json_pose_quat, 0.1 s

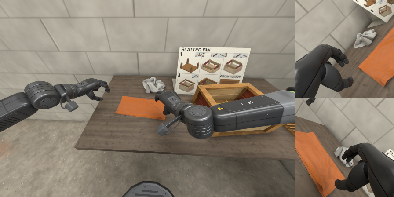R 482 -42 105, 46 14 -88, 77 43 47, 56, tips 15 11 125, 24 82 125, 7 82 125, -10 40 66, -21 39 60. L 529 254 126, 40 -20 -89, -75 48 -45, 36, tips 15 -21 124, 23 -72 125, 6 -72 125, -10 -40 66, -22 -39 60. Base. Head 3 35. Camera 161 6 469, 71 4 -70, 5 -100 -1
{"right": {"position": [0.482, -0.042, 0.105], "rotation": [0.163, 0.503, 0.828, 0.184], "gripper": 0.056, "thumb": [0.015, 0.011, 0.125], "index": [0.024, 0.082, 0.125], "middle": [0.007, 0.082, 0.125], "ring": [-0.010, 0.040, 0.066], "little": [-0.021, 0.039, 0.060]}, "left": {"position": [0.529, 0.254, 0.126], "rotation": [0.130, -0.472, 0.850, -0.192], "gripper": 0.036, "thumb": [0.015, -0.021, 0.124], "index": [0.023, -0.072, 0.125], "middle": [0.006, -0.072, 0.125], "ring": [-0.010, -0.040, 0.066], "little": [-0.022, -0.039, 0.060]}, "base": [0.000, 0.000, 0.000], "head": [0.050, 0.618]}

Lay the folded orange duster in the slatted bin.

{"right": {"position": [0.492, -0.031, 0.115], "rotation": [0.123, 0.454, 0.869, 0.154], "index": [0.024, 0.083, 0.125]}, "left": {"position": [0.548, 0.268, 0.145], "rotation": [0.083, -0.450, 0.877, -0.149], "middle": [0.006, -0.073, 0.125], "little": [-0.021, -0.039, 0.060]}, "head": [0.052, 0.617]}
